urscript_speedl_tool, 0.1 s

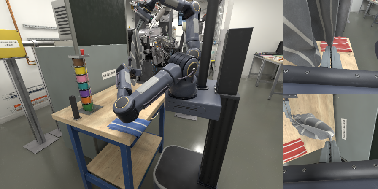R -23 -93 1049, -51 82 25, -74 -57 36, 2. L -22 216 971, 42 28 86, 90 0 -44, 2. Base. Camera 1247, -1 37 93, 100 3 0

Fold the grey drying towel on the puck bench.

speedl(in_tool([-0.002, 0.012, 0.017, 0.00, 0.00, 0.00]), a=5) # right
rq_move(255) # right
speedl(in_tool([-0.005, -0.016, 0.005, 0.00, 0.00, 0.00]), a=5) # left
rq_move(254) # left
set_base([-0.047, 0.007, 0.01])
